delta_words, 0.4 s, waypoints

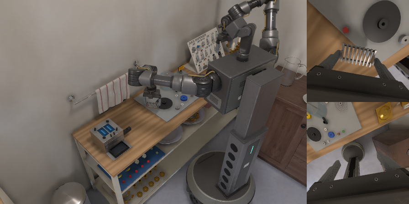R 461 917 1579, 0 100 0, 85 0 53, 110. L -53 1245 1394, 1 100 0, 97 -1 -24, 99. Base. Camera 2094, -2 66 75, 100 4 0

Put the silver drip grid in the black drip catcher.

R right 1 tipaway 0 L right 1 tipaway 0 close 4 B500500581
